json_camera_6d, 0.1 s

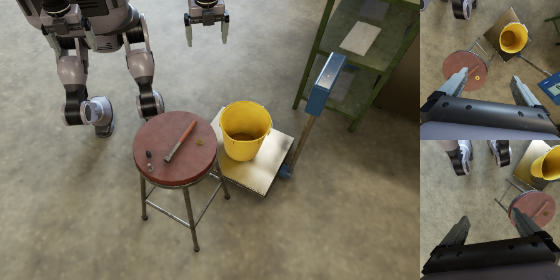R -394 -272 915, 1 56 83, 99 -12 7, 94. L -9 -303 937, 0 57 82, 99 -12 8, 94. Camera 1469, -1 -56 -83
{"right": {"position": [-0.394, -0.272, 0.915], "rotation": [-0.144, -0.820, 0.554, 0.989, -0.125, 0.073], "gripper": 0.094}, "left": {"position": [-0.009, -0.303, 0.937], "rotation": [-0.146, -0.812, 0.565, 0.989, -0.122, 0.081], "gripper": 0.094}}

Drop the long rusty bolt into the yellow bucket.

{"right": {"position": [-0.394, -0.272, 0.915], "rotation": [-0.144, -0.820, 0.554, 0.989, -0.125, 0.074], "gripper": 0.094}, "left": {"position": [0.005, -0.302, 0.940], "rotation": [-0.156, -0.794, 0.588, 0.988, -0.117, 0.104], "gripper": 0.094}}
